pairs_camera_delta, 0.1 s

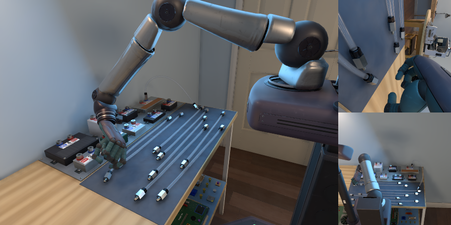R -197 165 614, -38 88 -28, 89 27 -37, 16, tips 17 25 107, 17 69 108, 6 43 74, -10 40 66, -22 39 59. Base. Camera 451, -3 -91 -40

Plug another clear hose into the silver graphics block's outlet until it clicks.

position x=+0 y=+14 z=+8 rotation rx=+2.6 ry=-7.6 rz=-4.1 grip=+1 thumb thumb_x=+0 thumb_y=+0 thumb_z=+0 index index_x=+0 index_y=+1 index_z=+1 middle middle_x=+0 middle_y=+0 middle_z=+0 ring ring_x=+0 ring_y=+0 ring_z=+0 little little_x=+0 little_y=+0 little_z=+0
